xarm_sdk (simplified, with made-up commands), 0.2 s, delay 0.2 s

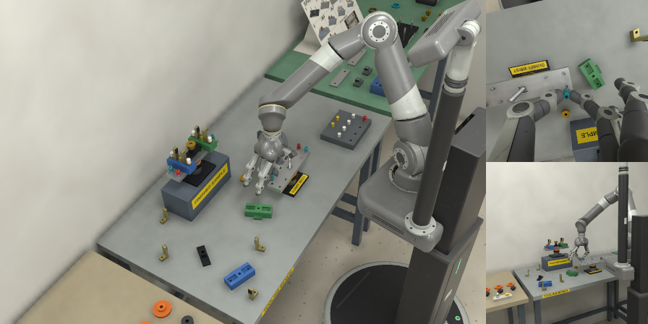R 467 220 135, 0 5 -100, 5 100 5, 8, tips 0 -18 175, 30 94 176, 0 13 178, -30 95 176. Base. Camera -455 1213 1494, 53 -49 -69, -72 -69 -6
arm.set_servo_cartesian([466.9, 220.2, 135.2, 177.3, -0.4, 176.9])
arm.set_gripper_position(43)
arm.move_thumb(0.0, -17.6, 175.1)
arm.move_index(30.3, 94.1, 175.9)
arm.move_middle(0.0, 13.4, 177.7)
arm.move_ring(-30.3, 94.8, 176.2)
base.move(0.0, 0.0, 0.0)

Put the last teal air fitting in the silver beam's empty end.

arm.set_servo_cartesian([467.1, 220.5, 128.8, 176.9, -0.1, 177.0])
arm.set_gripper_position(0)
arm.move_thumb(0.0, -7.2, 171.2)
arm.move_index(30.3, 94.1, 175.8)
arm.move_middle(0.0, -4.9, 169.6)
arm.move_ring(-30.3, 94.5, 176.3)
